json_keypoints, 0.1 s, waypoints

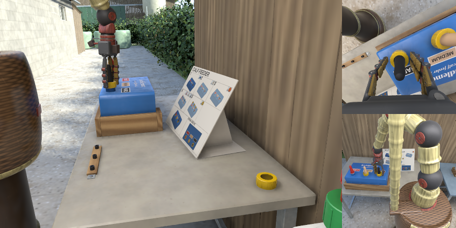R 447 326 978, -5 2 -100, 49 87 -1, 71. Camera 382 -933 1197, 25 92 -29, 96 -27 -4
{"arm": {"points": [453.3, 323.5, 1097.9, 425.1, 286.3, 978.5, 469.6, 365.1, 977.7]}}

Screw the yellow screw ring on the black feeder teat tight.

{"arm": {"points": [449.1, 326.4, 1097.5, 450.6, 283.8, 977.8, 445.8, 367.3, 977.2]}}
